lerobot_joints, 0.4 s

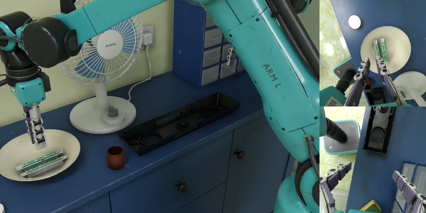R joints 37 15 138 14 94 -108, 379 -366 111, 8 23 -97, 95 -32 0, 116. L joints 8 39 119 0 90 63, 634 263 122, 0 1 -100, 95 -33 0, 18. Torso joints 114. Camera 37 644 599, 48 -71 -52, -83 -56 0
{"right_j1.pos": 37.1, "right_j2.pos": 14.8, "right_j3.pos": 137.9, "right_j4.pos": 13.6, "right_j5.pos": 94.3, "right_j6.pos": -107.8, "right_grip.pos": 100, "left_j1.pos": 8.0, "left_j2.pos": 38.7, "left_j3.pos": 118.8, "left_j4.pos": -0.3, "left_j5.pos": 89.9, "left_j6.pos": 63.1, "left_grip.pos": 16, "t1.pos": 114.1}

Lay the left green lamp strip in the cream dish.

{"right_j1.pos": 37.1, "right_j2.pos": 14.8, "right_j3.pos": 137.9, "right_j4.pos": 13.6, "right_j5.pos": 94.3, "right_j6.pos": -107.8, "right_grip.pos": 100, "left_j1.pos": 8.3, "left_j2.pos": 36.7, "left_j3.pos": 117.7, "left_j4.pos": -0.4, "left_j5.pos": 89.9, "left_j6.pos": 62.8, "left_grip.pos": 43, "t1.pos": 114.0}
